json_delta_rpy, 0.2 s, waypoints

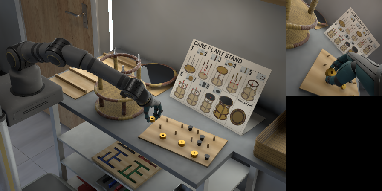R 299 -526 96, 0 0 -100, 99 -11 0, 22, tips 13 19 105, 18 54 106, 3 53 105. Base. Camera -664 -1351 1005, 62 57 -53, 68 -74 1

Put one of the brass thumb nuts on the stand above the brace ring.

{"arm": {"position": {"x": 8.0, "y": 20.9, "z": 80.0}, "rotation": {"roll": 0.5, "pitch": 0.3, "yaw": 16.6}, "grip": 0.09, "thumb": {"thumb_x": 0.1, "thumb_y": 6.7, "thumb_z": -1.2}, "index": {"index_x": -0.5, "index_y": -4.4, "index_z": -1.2}, "middle": {"middle_x": 0.1, "middle_y": -0.7, "middle_z": -0.6}}, "base": {"forward": 0.0, "left": -0.1, "turn_left": 0.0}}
